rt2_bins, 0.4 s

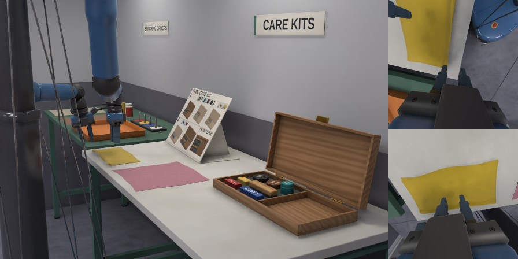R 403 36 75, 0 -1 -100, -53 -85 1, 30. L 383 187 56, 14 -9 -99, -83 54 -17, 30. Base. Camera -1067 -1305 525, 83 53 -20, 54 -84 0

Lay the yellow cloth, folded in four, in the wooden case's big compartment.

0 129 129 126 127 128 127 173 128 128 128 128 128 128 173 128 128 128
